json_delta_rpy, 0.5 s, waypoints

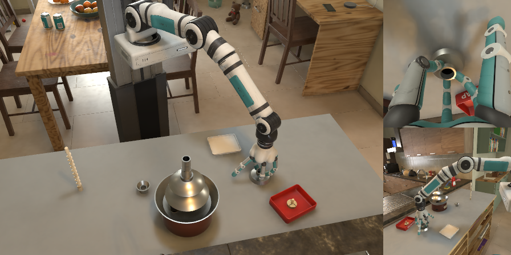R 741 162 35, 4 0 -100, 100 -2 4, 31, tips 0 -23 146, 104 -34 137, 14 20 146, -14 19 146, -106 -35 135. Base. Camera 1384 -542 1096, -64 38 -67, 51 86 0

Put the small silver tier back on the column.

{"arm": {"position": {"x": 0.4, "y": -0.8, "z": 9.7}, "grip": 0.11, "thumb": {"thumb_x": 0.0, "thumb_y": 11.5, "thumb_z": -5.6}, "index": {"index_x": -5.8, "index_y": 2.2, "index_z": 3.8}, "middle": {"middle_x": -6.5, "middle_y": -8.1, "middle_z": -4.6}, "ring": {"ring_x": 7.0, "ring_y": -8.0, "ring_z": -4.0}, "little": {"little_x": 12.7, "little_y": 3.9, "little_z": 8.1}}, "base": {"forward": 0.1, "left": 0.1, "turn_left": 0.0}}
